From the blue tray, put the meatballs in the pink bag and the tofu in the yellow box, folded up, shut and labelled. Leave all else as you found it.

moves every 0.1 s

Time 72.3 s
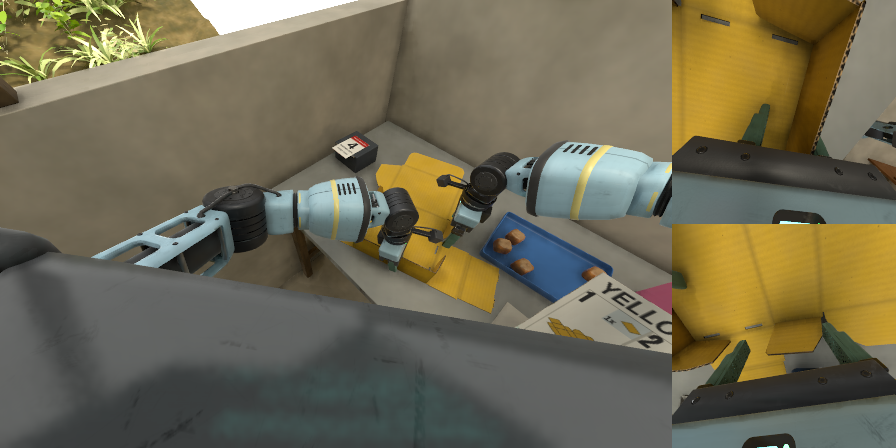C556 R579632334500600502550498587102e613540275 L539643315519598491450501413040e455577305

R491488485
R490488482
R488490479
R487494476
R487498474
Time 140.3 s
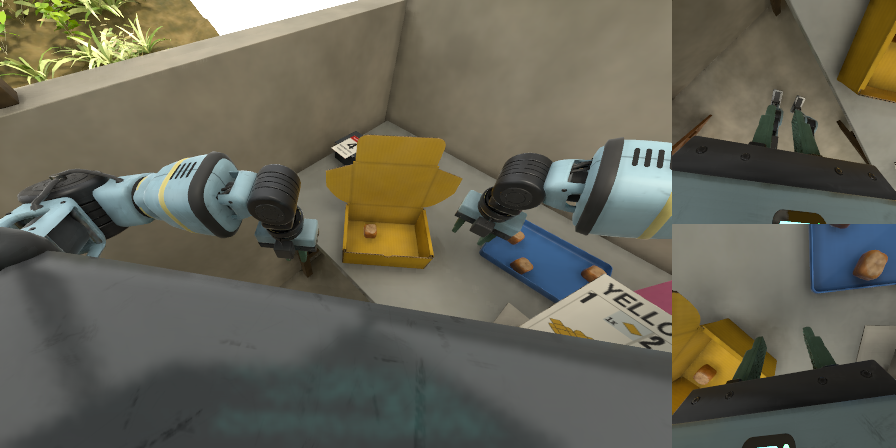C556 R584619321511599513578500438052e623532264 L474617306500600501600500490024e397568303

R559507487500517499500e524504467
R559509487500517499500e523513465
R558507488500517500500e520514465
R555508487500516500500e515509470
R549507489500514499500
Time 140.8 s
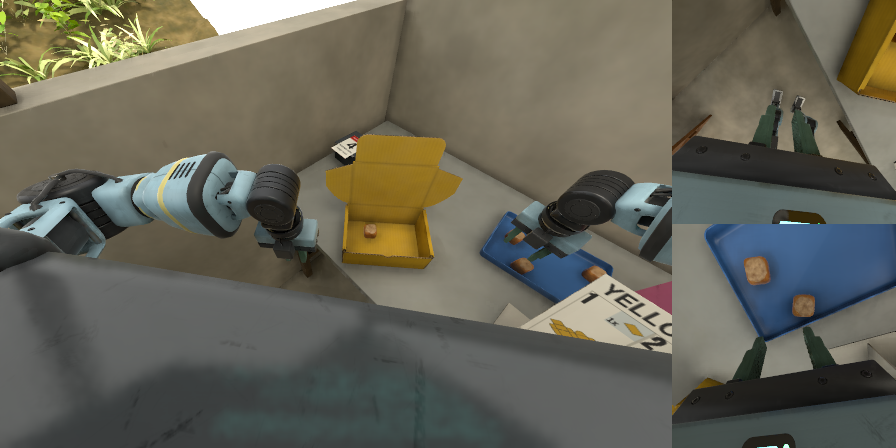C556 R615622313514599509555500416052e635536245 L474617305500600501600500490024e397568303

R539505492500511499500
R528503494500508500500
R515502496500504500500
hold
hold
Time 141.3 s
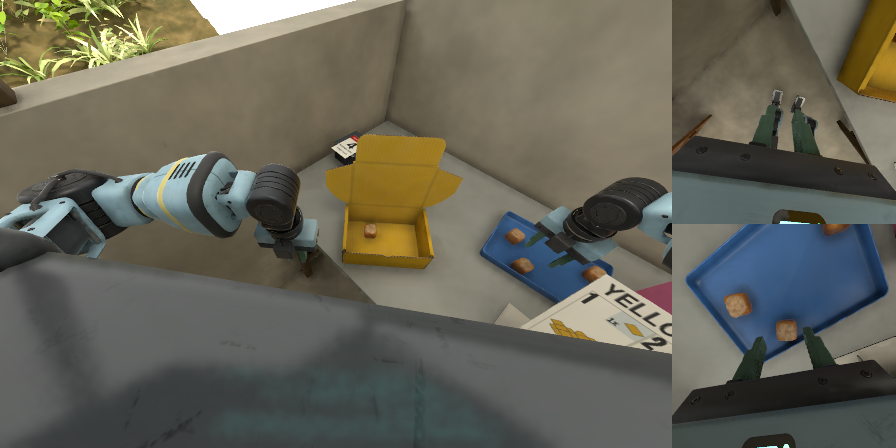C556 R625624311515599508546500411052e637538239 L474617305500600501600500490024e397568303

hold
hold
R499516499496505507500
R498532498493510514500
R499534498495508511500
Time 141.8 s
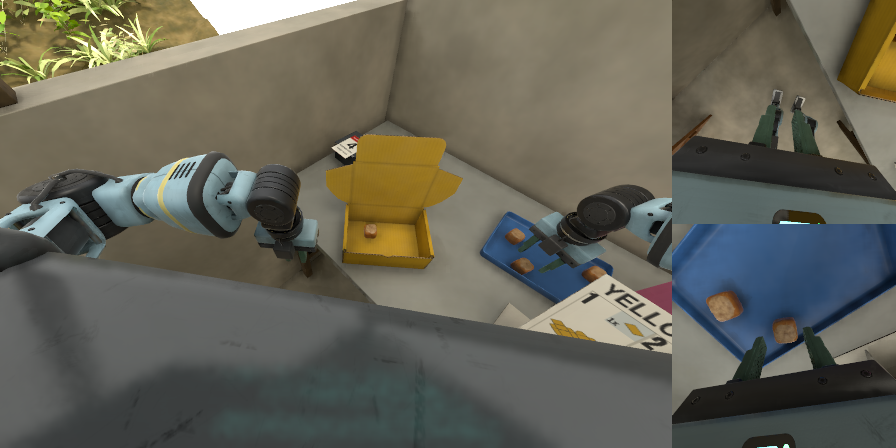C556 R625633310503600500538499408052e636541242 L474617305500600501599500490024e397568303

R499528499498504505500e495509510
R499521499500501502500
R500515499
R500509499500500500500
hold
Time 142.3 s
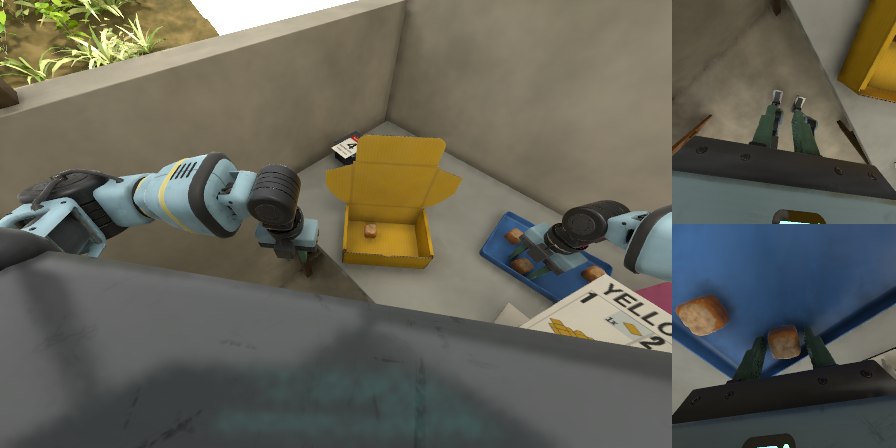C556 R624642310500600500537500407052e634545246 L474617306500600501599500490024e397568303

hold
R500500500
R500500500500500500482
hold
hold
hold
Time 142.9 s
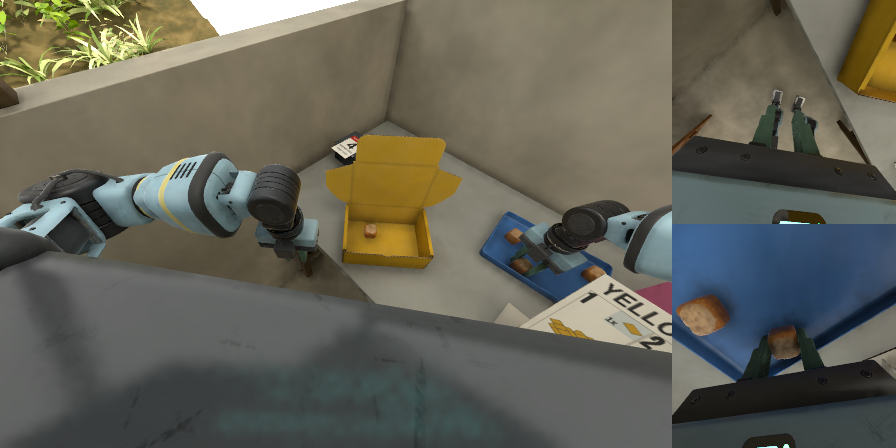C556 R624642310500600500537500407035e634545246 L474617306500600501599500490024e397568303

hold
hold
R500496500
R500491500
R500482500
R500474500
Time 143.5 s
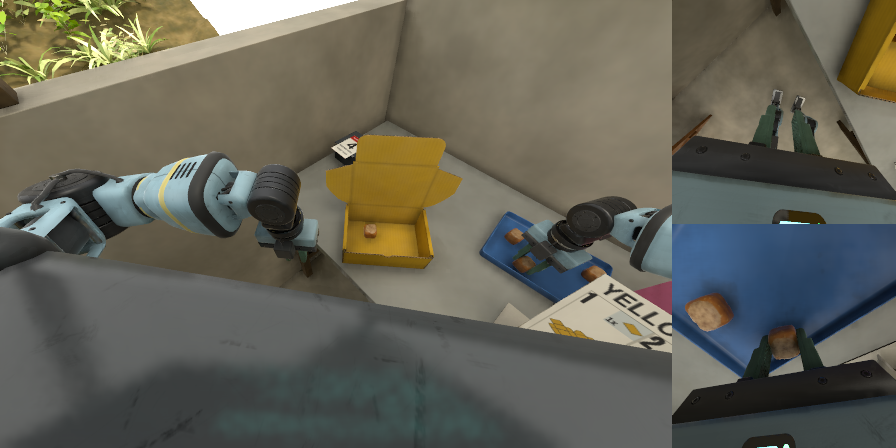C556 R624638310500600500537500407035e635544245 L474617306500600501600500490024e397568303

R501468501
R500468500
R500479500
hold
hold
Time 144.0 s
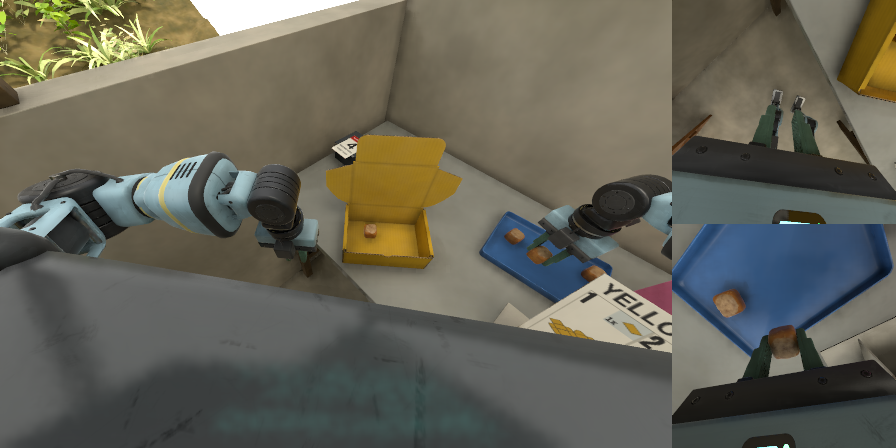C556 R625625310501600500537500407035e637540241 L474617306500600501599500490024e397568303

hold
hold
R473495507500490500500e495494513
R447490513500480500500e490491524
R437488516500477500500e486492530
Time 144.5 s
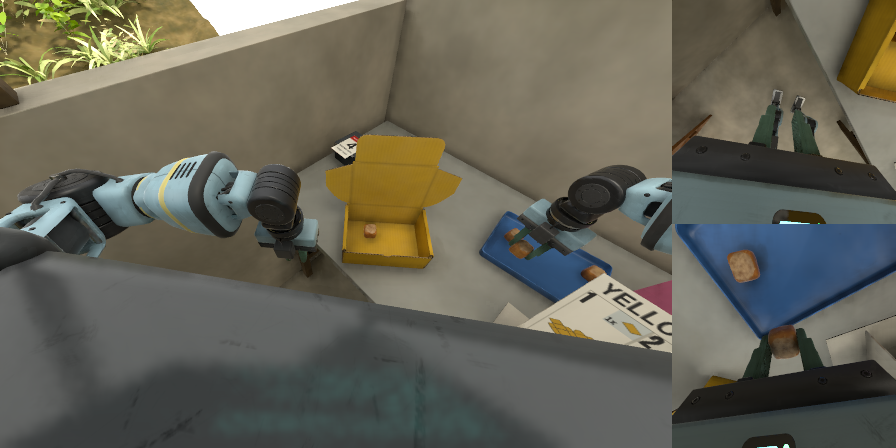C556 R610623314501600500554500416035e635538246 L474617306500600501600500490024e397568303

R438488516500477500500e483493533
R439489515499477501500e480494535
R439490515499477501500e477495536
R438493516500476500500e473497537
R438496515500476500500e468499538
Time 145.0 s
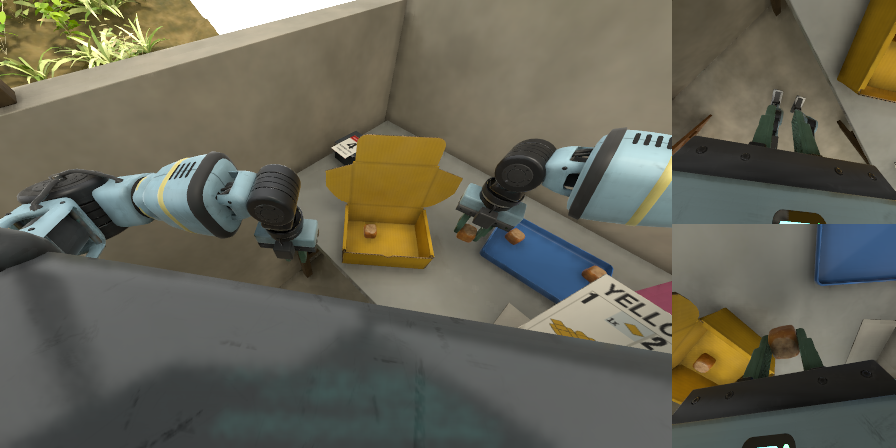C556 R575617322501600500585499448035e622535265 L474617305500600501600500490024e397568303

R438499515500477501500e464500537
R438500516500477501500e461502535
R439503516500477501500e457506534
R443508517500478500500e456509530
R462526518500485500500e462519522
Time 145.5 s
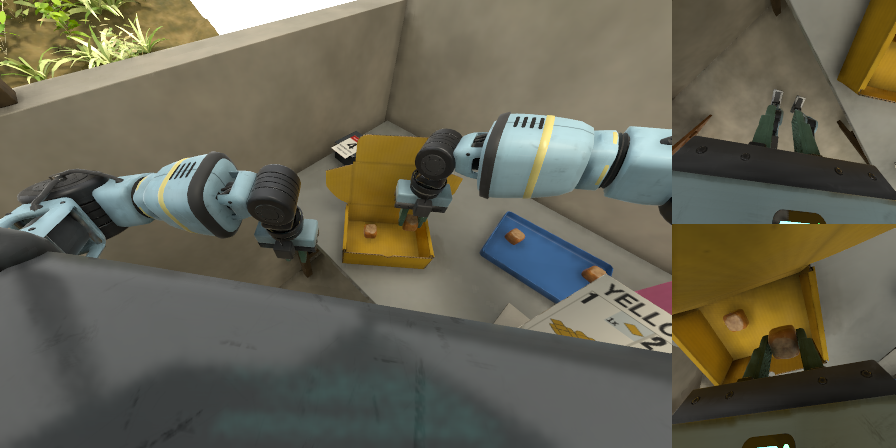C556 R543620332501600499599499488035e600537285 L474617305500600501600500490024e397568303

R483542518501492501500e473528513
R496545512e484528507
R501538505
R502527502
R501518501
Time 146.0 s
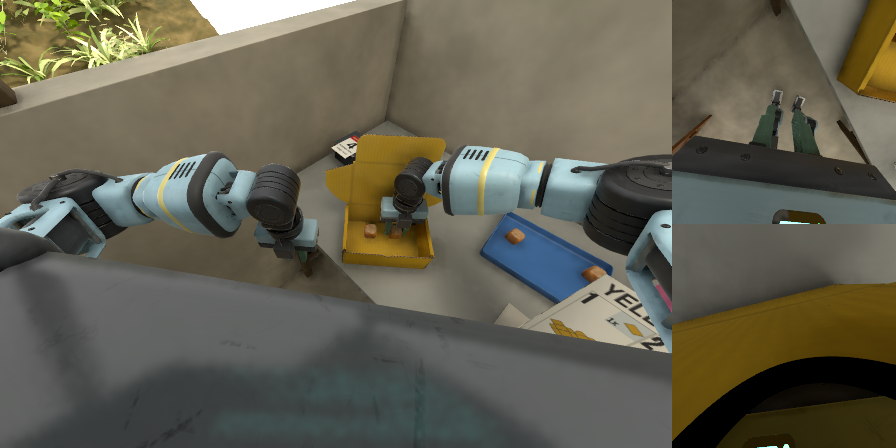C556 R541640336500600500600500492035e591550289 L474617305500600501599500490024e397568303

R501511499500500500500
hold
hold
hold
R500500501500500500518
hold
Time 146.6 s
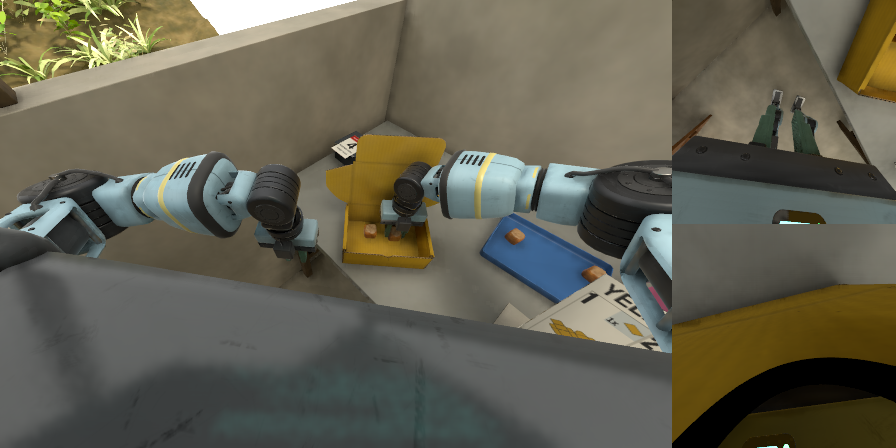C556 R541642336500600500600500492036e590552289 L474617305500600501600500490024e397568303

R500500500
hold
R500498500
R500490500
R500480500
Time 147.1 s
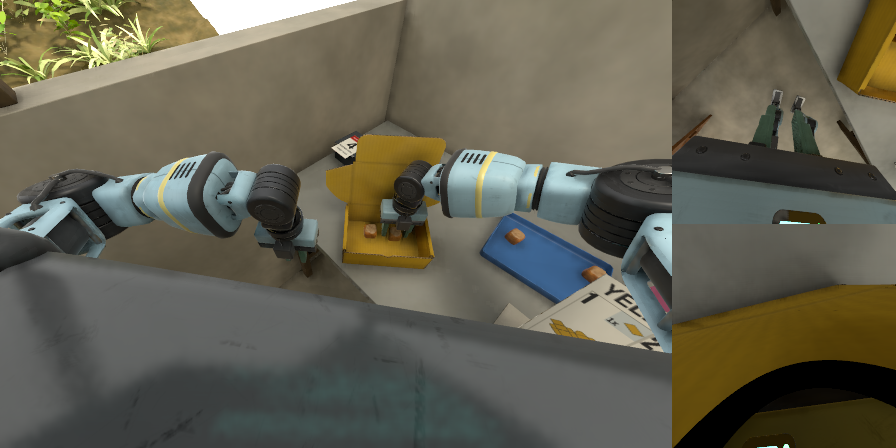C556 R541640336500600500600500492053e591551288 L474617305500600501600500490024e397568303

R499468497
R501461494e510473497
R511458491501497500500
R523462489501494500500
R540480493501491500500
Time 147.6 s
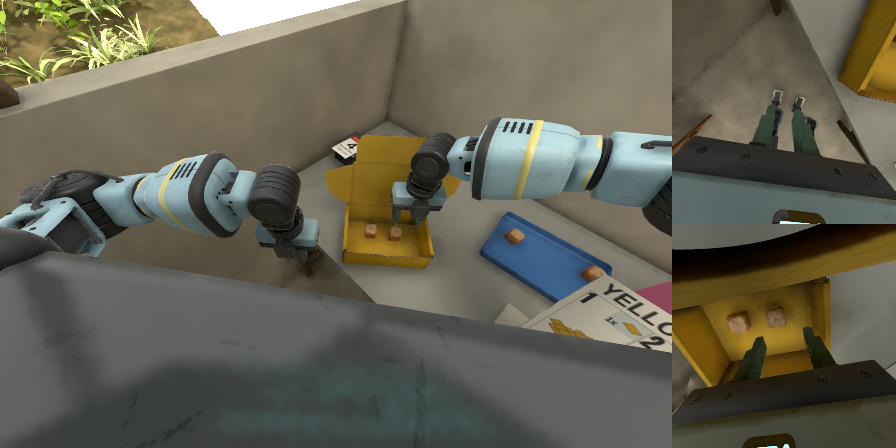C556 R546620333500600501600500496053e600538285 L474617306500600501599500490024e397568303

R554496500502489501500
R560504502503488502500e537500473
R561505502503487501500e533500472
R560504502503487501500e529503472
R559504503503487501500e525504473
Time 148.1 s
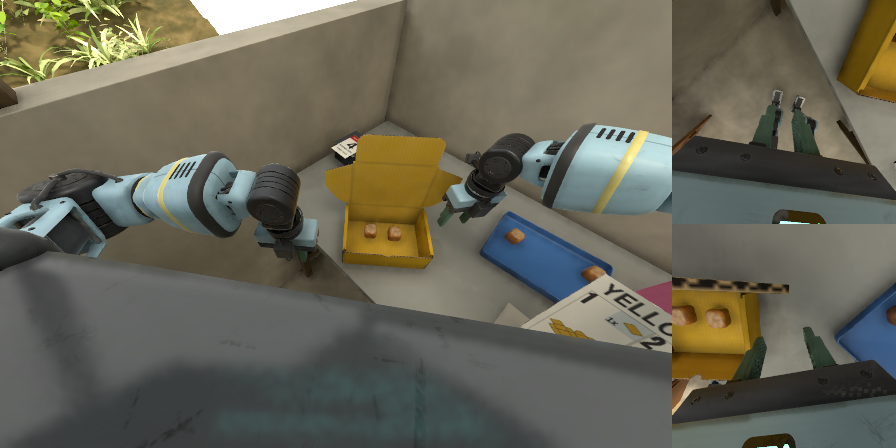C556 R577620333497600507598502520053e619538270 L474617306500600501599500490024e397568303

R560506502503487501500e522505475
R560505502503487501500
R560504503504488501500
R558504503504488500500
R555504502503488500500
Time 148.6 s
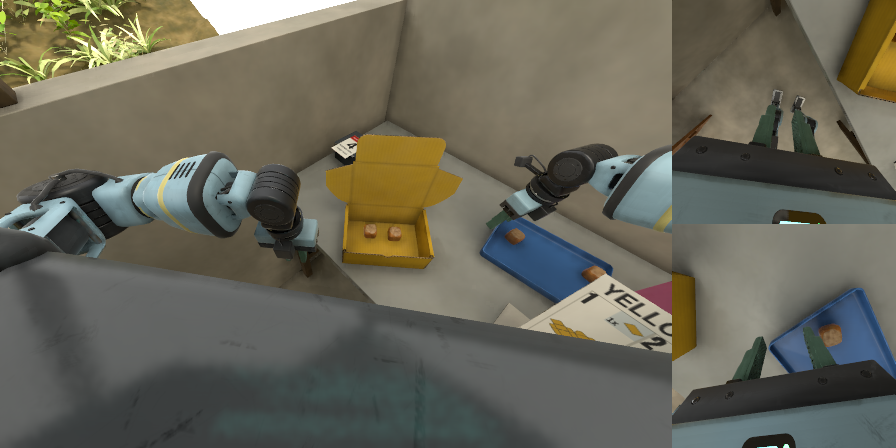C556 R611622334493599512591501542053e629542257 L474617305500600501600500490024e397568303

R549504502502489501500e504505492
R539503501502491500500e502503496
R528502501502494500500e501503498
R515501501501497500500
hold
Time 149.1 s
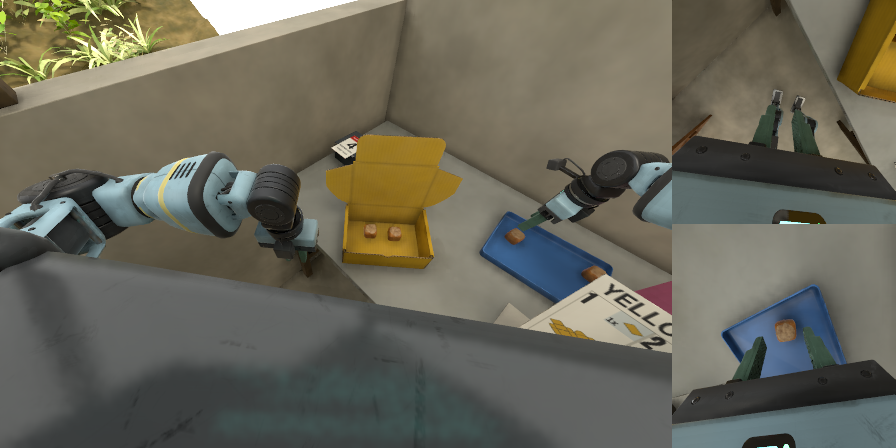C556 R629624335490599514584500555053e630544255 L474617305500600501600500490024e397568303

hold
R500500500
R501503500
R502518499500502500500
R503533498500503500500
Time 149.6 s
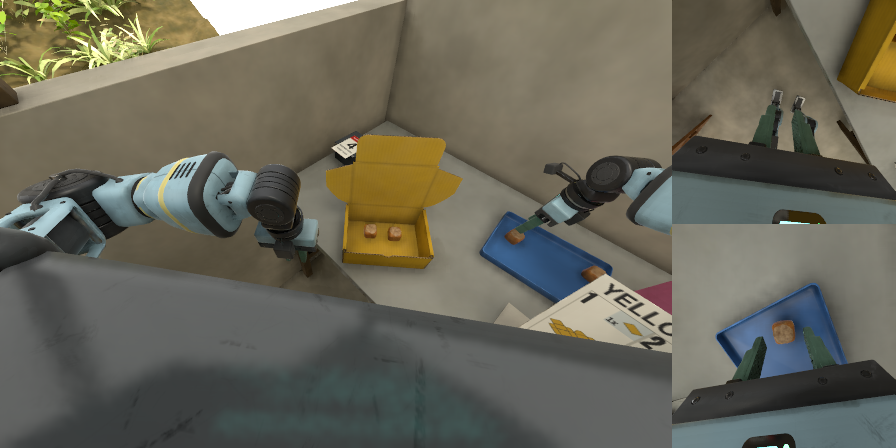C556 R630629334491599514585500553053e630546255 L474617306500600501599500490024e397568303

R502534498500502500500
R501526500
R500519500
R499515500
R500508500
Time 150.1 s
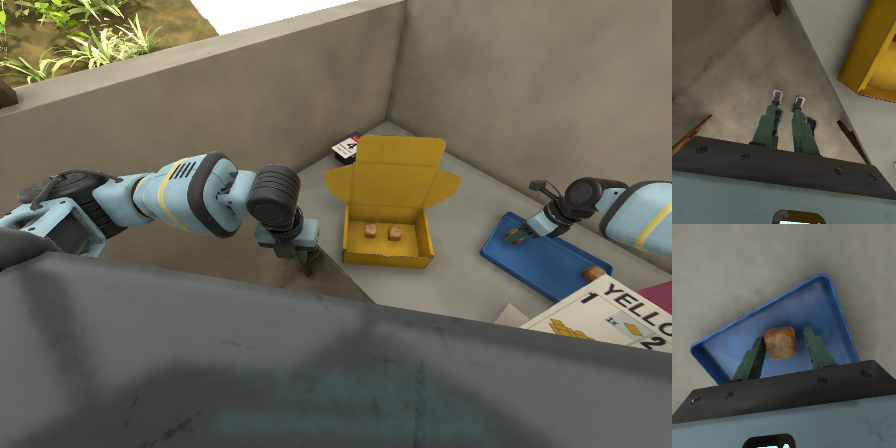C556 R630642334491599514585500553053e627553258 L474617305500600501599500490024e397568303

hold
hold
hold
R499500498
R498500497
hold
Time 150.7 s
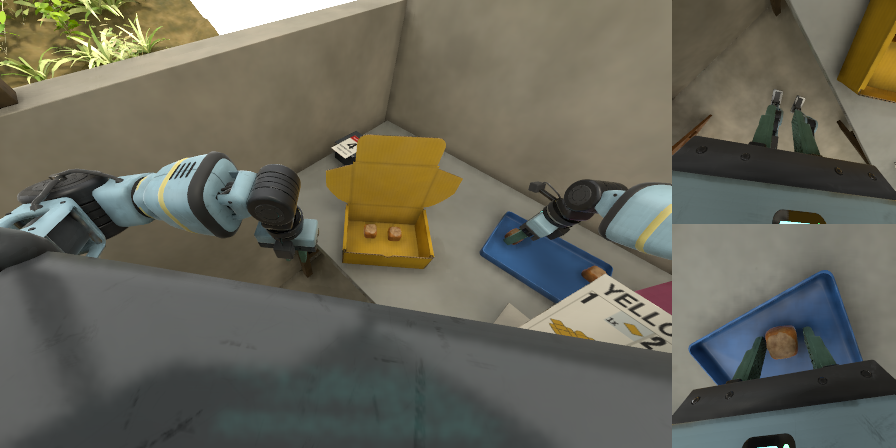C556 R630642333491599514585500553053e627553257 L474617305500600501599500490024e397568303

hold
hold
R500500500500500500482
hold
hold
hold
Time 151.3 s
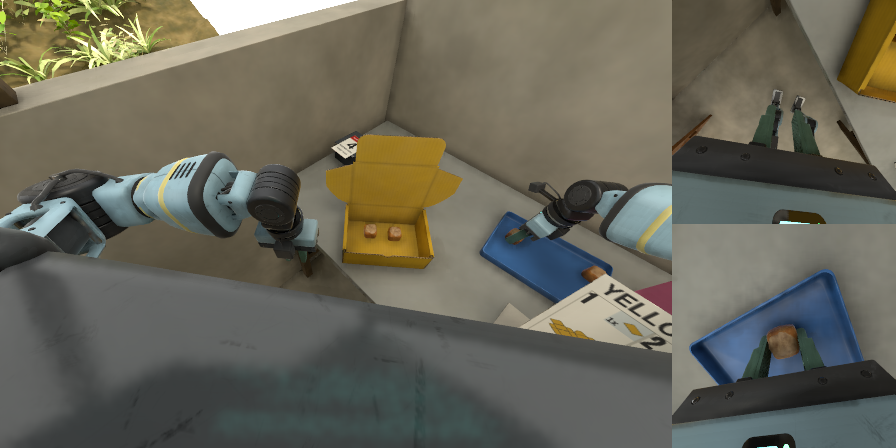C556 R630642333491599514585500553035e627553257 L474617305500600501600500490024e397568303

hold
hold
R500496500
R500491500
R500482500e504487496
R499474500
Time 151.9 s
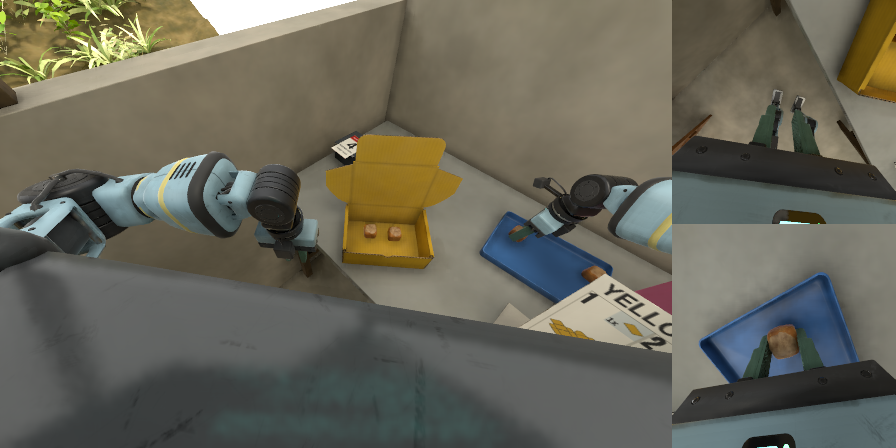C556 R630636333491599514585500553035e628551256 L474617305500600501600500490024e397568303

R500467500
R500468500
R500480500
R500494500
R500500500
hold
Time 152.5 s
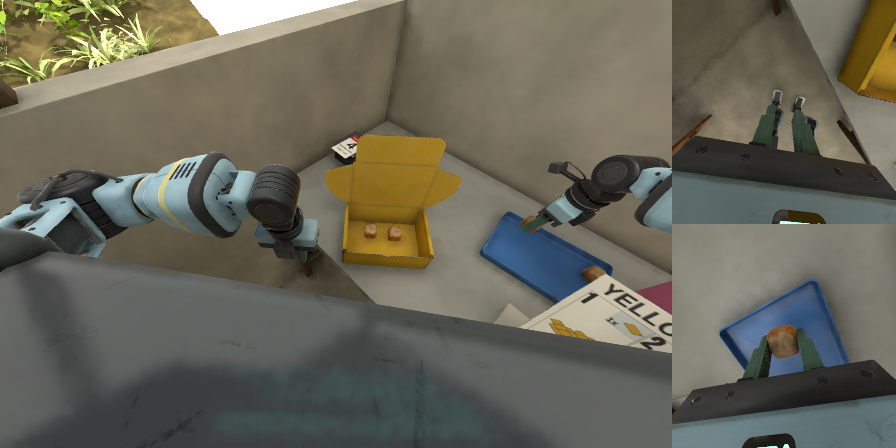C556 R630625333491599514585500553035e631545253 L474617305500600501600500490024e397568303

R495499500500501500500
R474496499500505500500
R452492497500508500500e501488499
R442491496500510499500e498487504
R440491496500510499500e495490508
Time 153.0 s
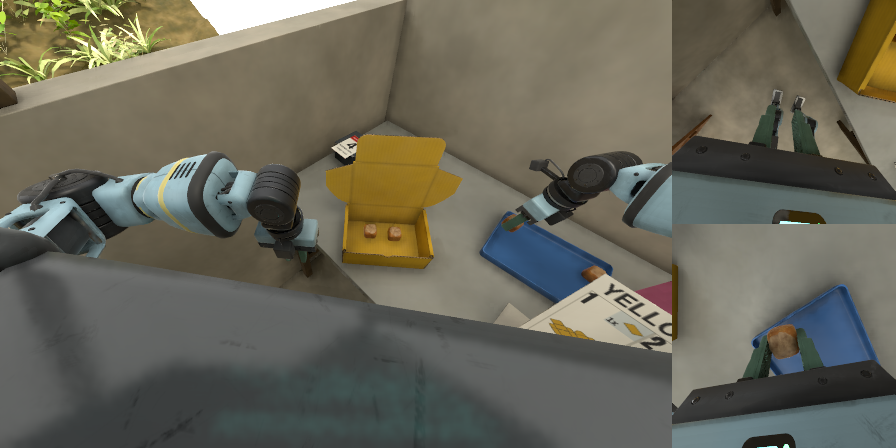C556 R612622332493599515590499543035e631541253 L474617306500600501600500490024e397568303

R440491496500510500500e493492512
R441492496500510501500e490493516
R440492496500511501500e486493521
R440492496500511500500e482493524
R440496496499510500500e479497527
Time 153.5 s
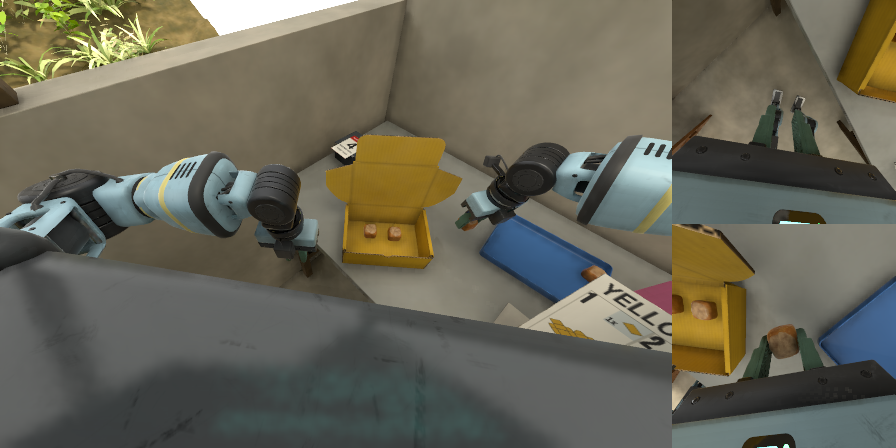C556 R579618330497599517597499525035e624537263 L474617306500600501600500490024e397568303

R440497497500510500500e475498529
R441500496500510500500e471499530
R440499496500510500500e467499530
R440500495500511500500e463502530
R440501496500511500500e459503529
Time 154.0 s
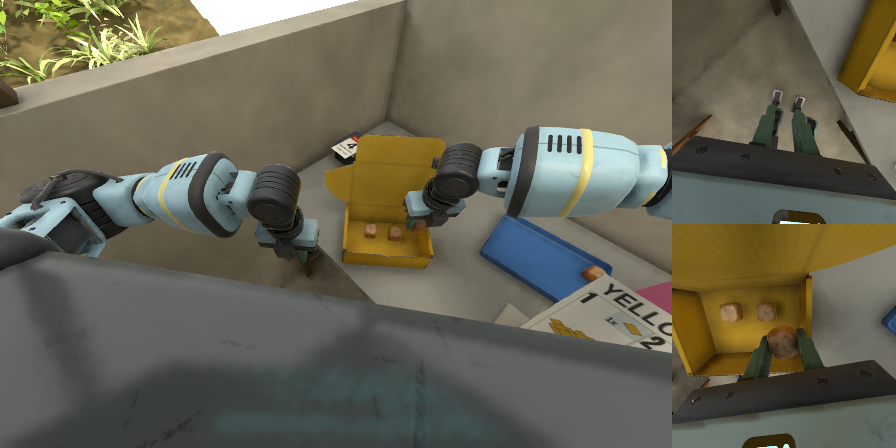C556 R546617328500599517600499505035e607537280 L474617306500600501599500490024e397568303

R441504496500510501500e456505527
R445511496500509500500
R463529497500506500500
R483543499
R496543500e489525502
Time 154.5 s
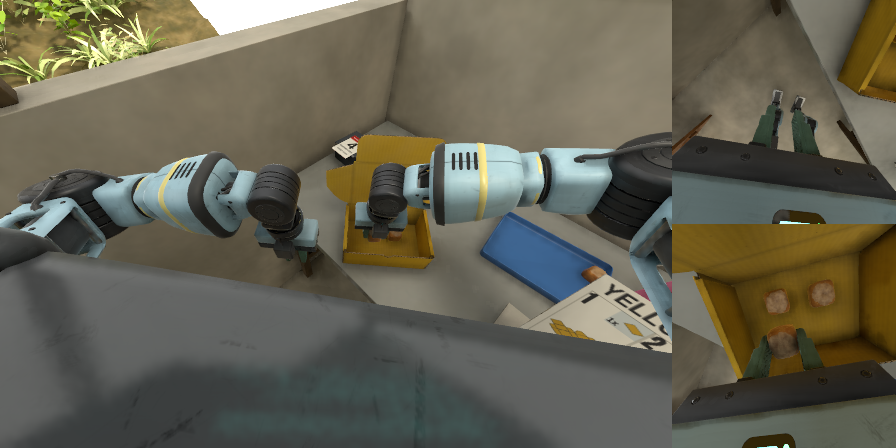C556 R523629327502599516600499492035e587546291 L474617305500600501599500490024e398568303

R500534500e493518500
R500524500501500500500e496514500
R500518500e497511500
R500509500
hold
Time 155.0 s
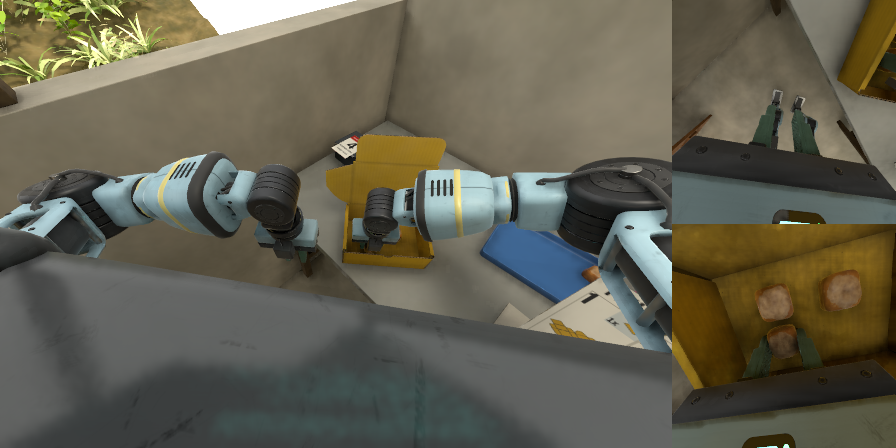C556 R522641327502599517600499492035e584553291 L474617305500600501599500490024e397568303

hold
R501500500
hold
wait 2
R500500500500500500517
hold
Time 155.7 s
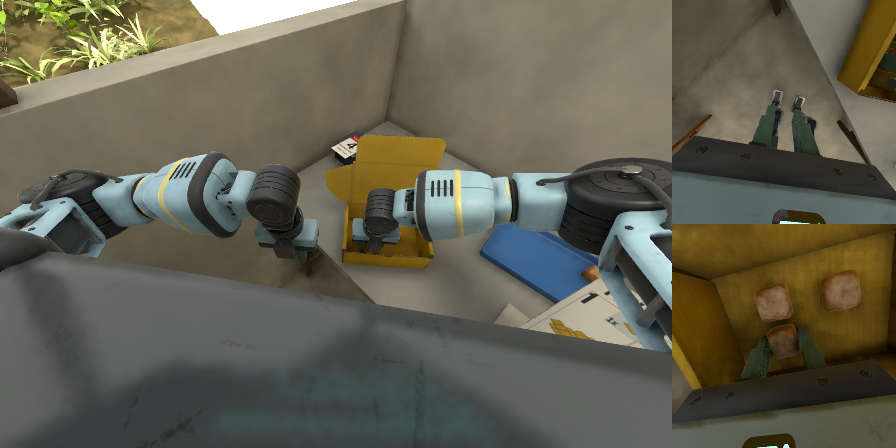C556 R522642327502599517600499492046e584553291 L474617305500600501600500490024e397568303

hold
hold
R500495500
R500485500
R500473500
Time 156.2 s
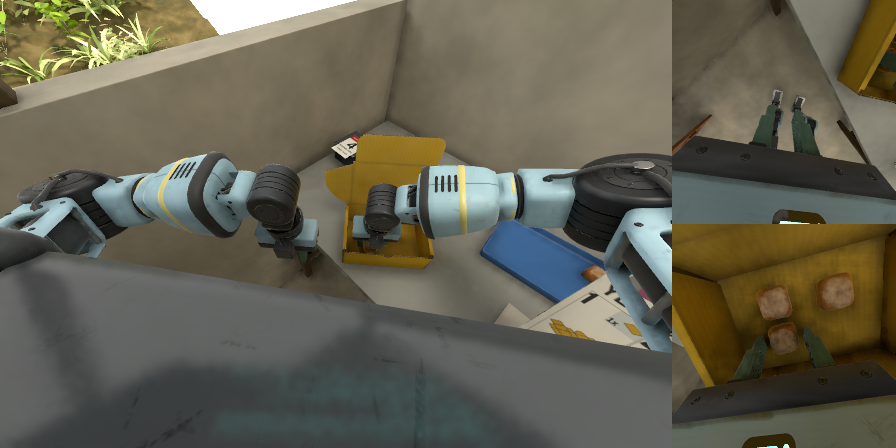C556 R522637327502599517600499492052e585551291 L474617305500600501600500490024e397568303

R500462500
R509458499499499500500e514472496
R523459497498498500500e525470491
R539470495497497500500e535478484
R553489492496495499500e543490477
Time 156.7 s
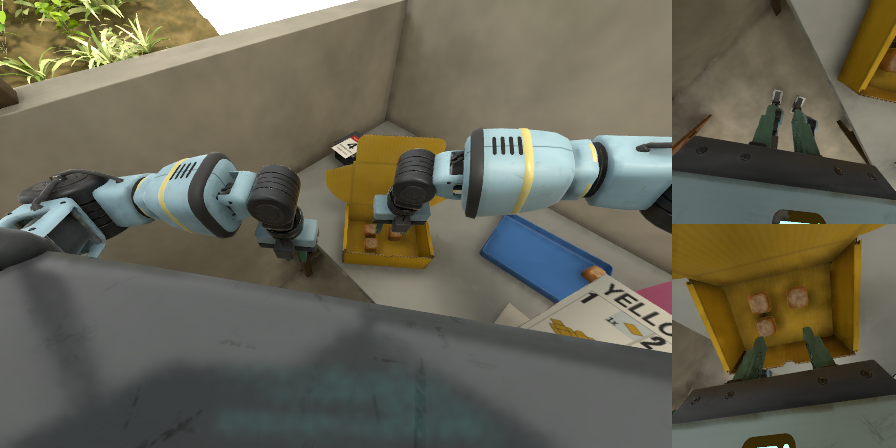C556 R535618325502599515600499496052e597538287 L474617306500600501600500490024e397568303

R560499492496494499500e544495473
R561504490495494499500e542499470
R561503490495494499500e539499468
R561502491496494499500e534498467
R561504491495494499500e531500467
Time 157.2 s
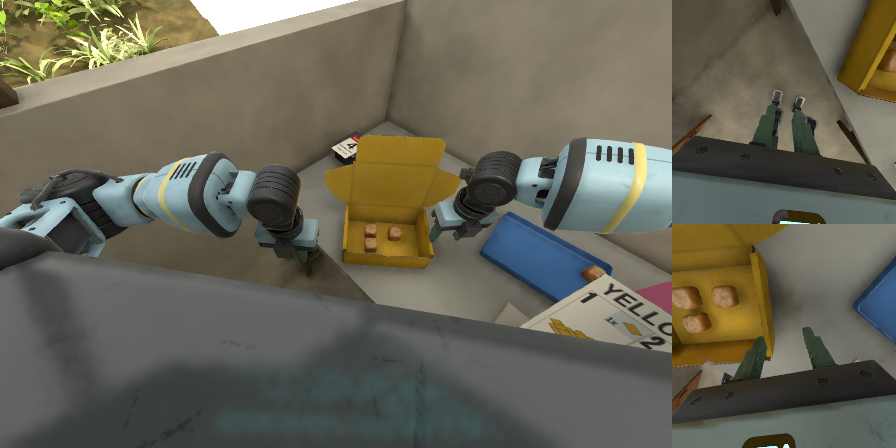C556 R569619320502600507600498508052e619537270 L474617306500600501599500490024e397568303

R561502491495494499500e527500468
R561504490495494499500e524501468
R561502491496494499500e520500470
R561502492496494499500e516501473
R561503491496493499500e513503477
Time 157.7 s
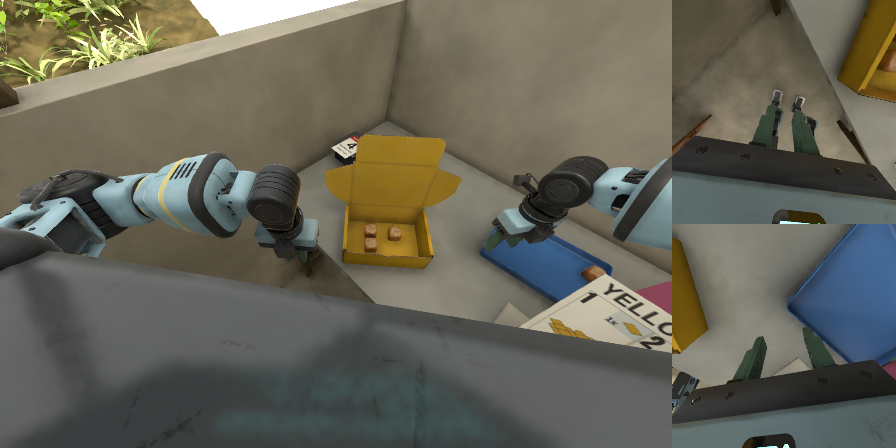C556 R603621315503600499598498520052e631537253 L474617306500600501600500490024e397568303

R561503491496493499500e511502479
R561503491496494499500e509503481
R561502491496494499500e506503486
R561502491495494499500e503503492
R561503491495494499500e502505495
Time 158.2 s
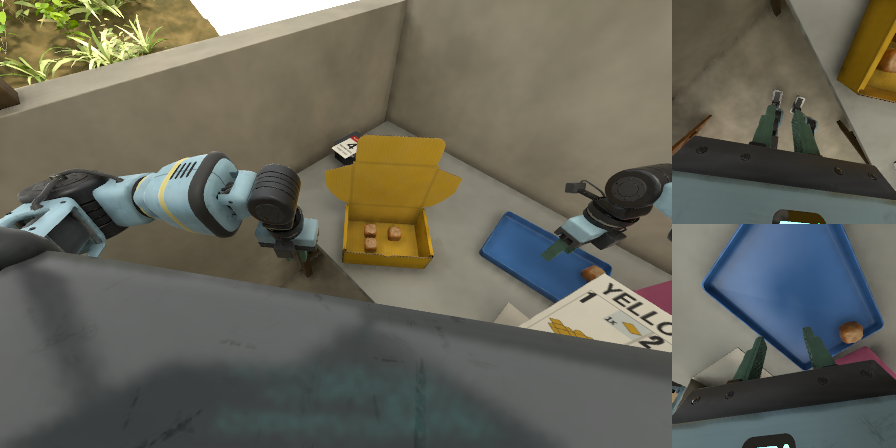C556 R637622310504599491595499532052e636539244 L474617306500600501600500490024e397568303

R561503492496493499500e500504499
R559503491496493498500
R554501493497494498500
R546502494497495499500
R535501496498496499500
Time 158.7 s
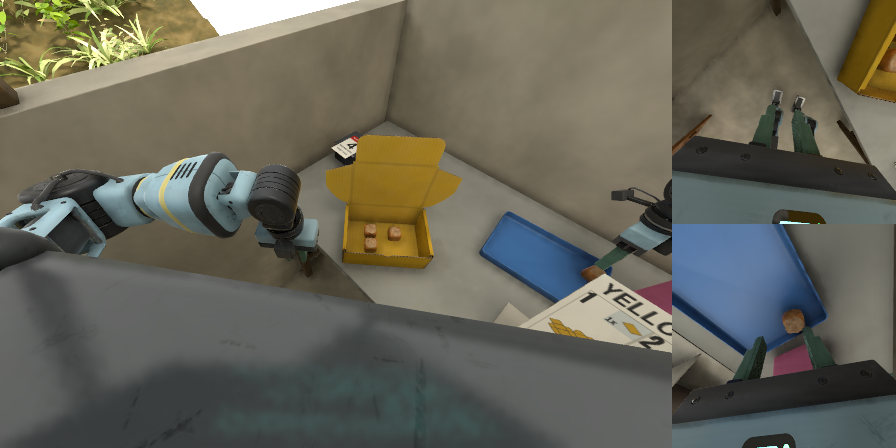C556 R666624305507599485591500542052e634543246 L474617306500600501600500490024e397568303

R522501497
R509500499
hold
R500500501
hold
hold
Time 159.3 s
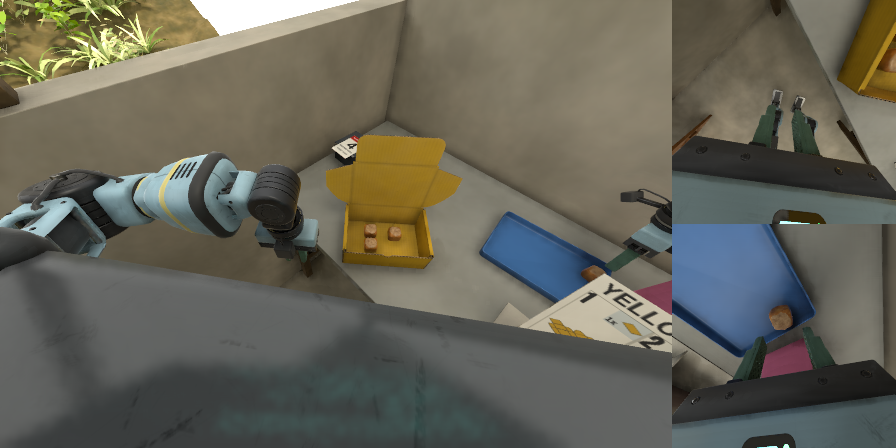C556 R670624304508598484590500543052e634544248 L474617306500600501599500490024e397568303

hold
R500519498499494500495
R501536497499489501500
R500537497500492501500e495516509
R500527499
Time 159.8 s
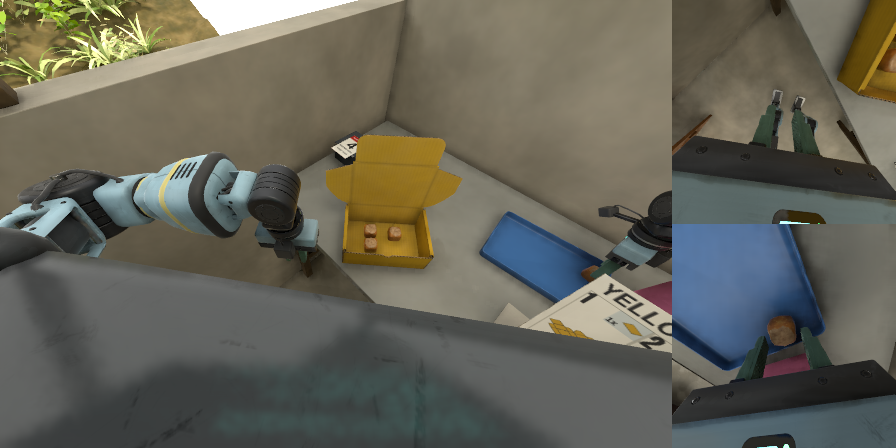C556 R670637303509598485585501552047e632549250 L474617306500600501600500490024e397568303

R500519500
R500514500
R500508500
hold
hold
hold
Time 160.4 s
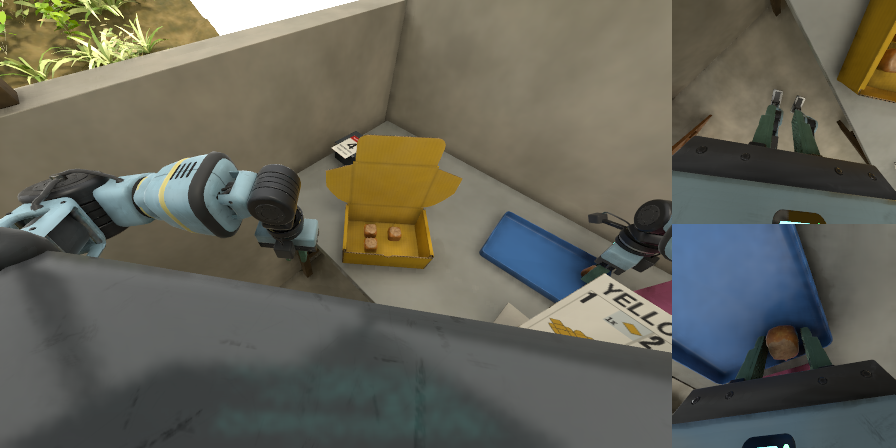C556 R670642303509598485585500552047e630553252 L474617306500600501600500490024e397568303

R500500500500499500488
hold
hold
hold
hold
hold
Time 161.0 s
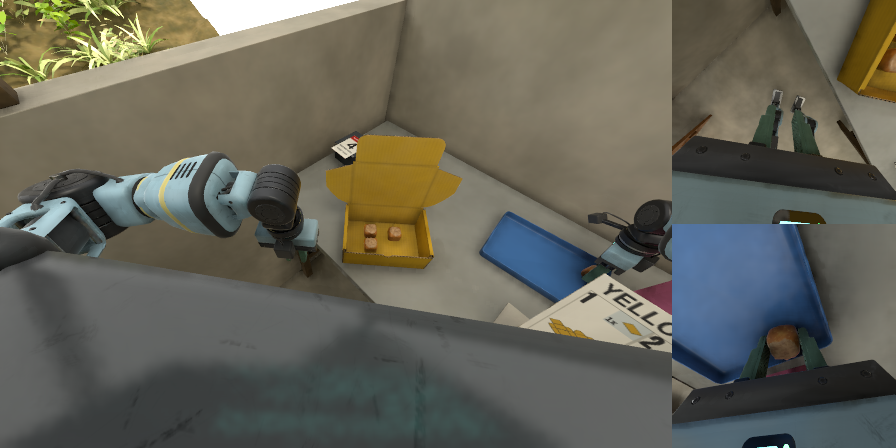C556 R670642303509598485585500553037e630553252 L474617306500600501600500490024e397568303

hold
hold
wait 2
R500496500
R501491500
R501482500
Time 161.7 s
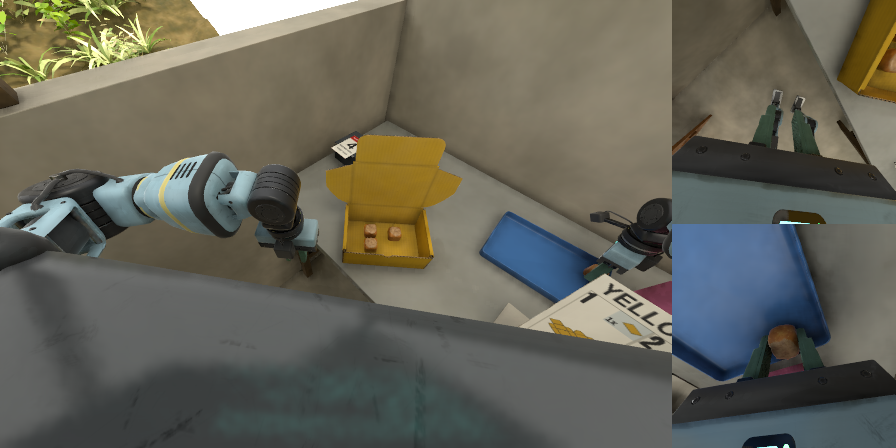C556 R670640303509598485585500553035e631552252 L474617306500600501600500490024e397568303

R500474500
R500467500
R499468500
R500480500
R500494500
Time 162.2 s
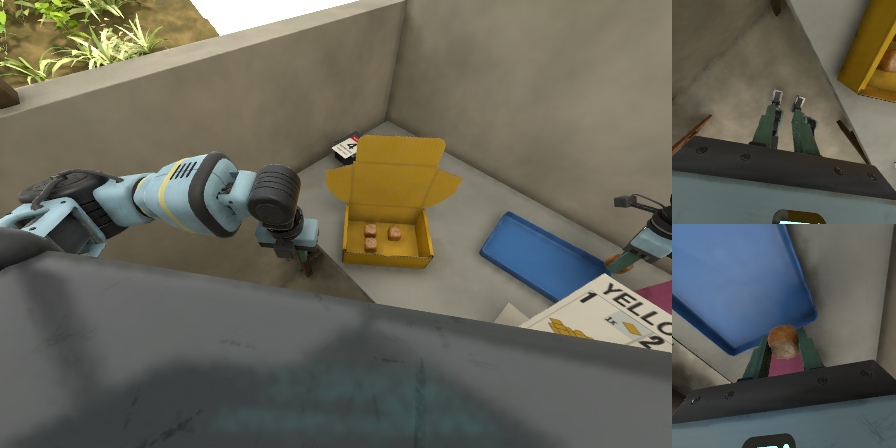C556 R670626303509599485585500553035e634545247 L474617306500600501599500490024e397568303

hold
R500500500
R495499500500501500500
R473498504500504500500e502491497
R448497508499507500500e502488497
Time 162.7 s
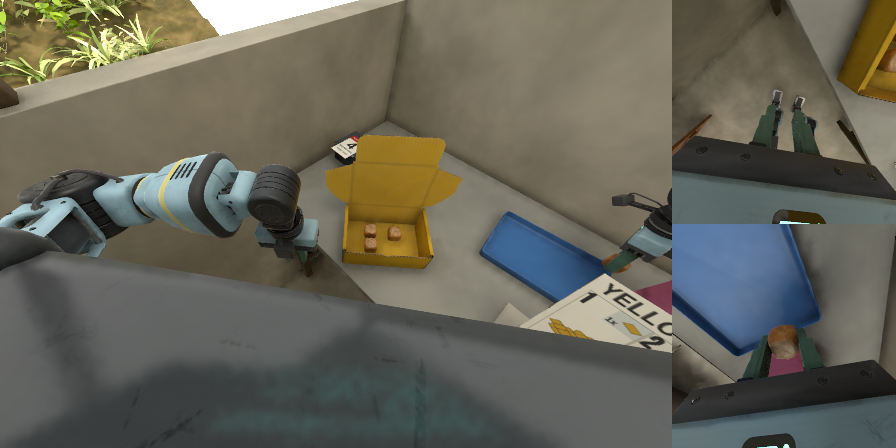C556 R665625304508598485586500550035e634543246 L474617306500600501599500490024e397568303

R437496510499509500500e500489499
R436496509500509500500
R436495510500509500500
R436496510500509500500
R435496510500509500500e491495519
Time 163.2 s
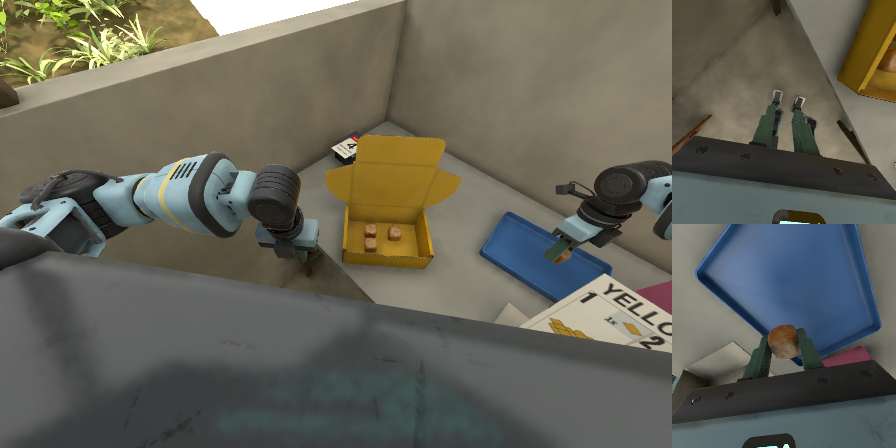C556 R630623310507598484593500535035e633539248 L474617306500600501600500490024e397568303

R436496510500509500500e489494521
R436496510500509501500e486496525
R436496510500509501500e484498526
R436496510500509500500e481498528
R437496509499509500500e477499530
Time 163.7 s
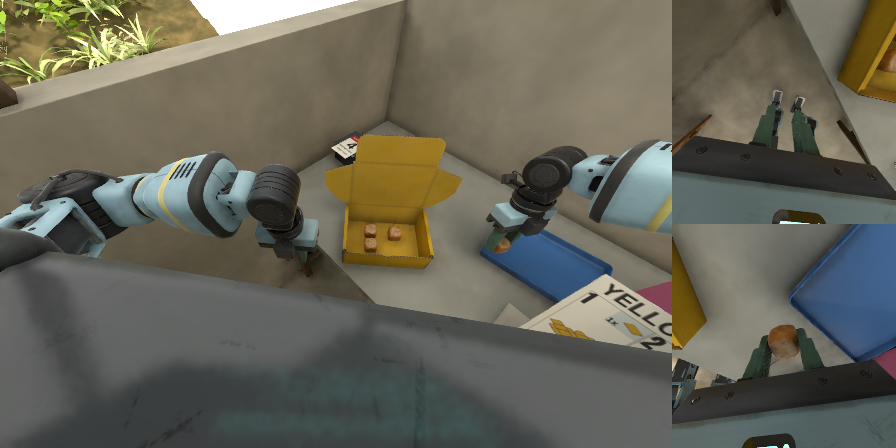C556 R594621315504598483598500519035e625537262 L474617305500600501600500490024e397568303

R437496510500509501500e474499531
R436496510500509500500e471499530
R436497509500509500500e468501531
R436496510500509501500e465500529
R437498510500509500500e462503528
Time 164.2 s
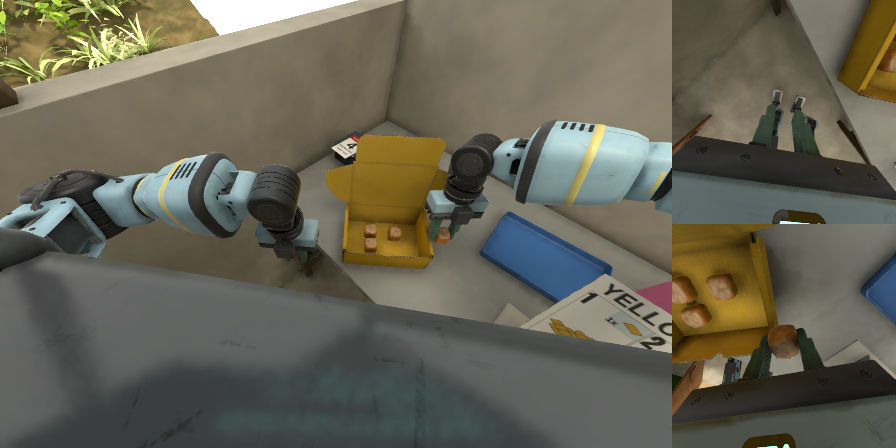C556 R559619321500598481600500502035e608537279 L474617305500600501600500490024e397568303

R440501510501508500500e461505525
R458524506500506500500e469516519
R478542503e478525511
R493545501500501501500e488527505
R500536501e493521501
